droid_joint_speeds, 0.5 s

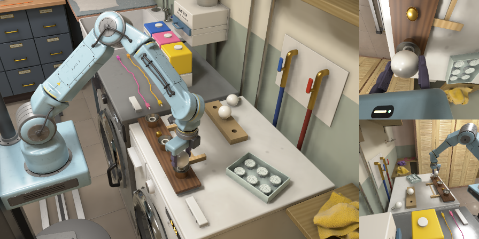R joints -2 43 -51 103 23 64 -16, 487 -268 106, 0 1 -100, 93 36 0, 52. Torso joints 522. Base. Camera 135 -1005 883, 32 72 -61, 91 -41 0

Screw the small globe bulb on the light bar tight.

[-0.12, 0.37, -0.55, -0.07, 0.32, 0.47, 1.50, 0.35, 0.001, 0.000, 0.000, 0.000]
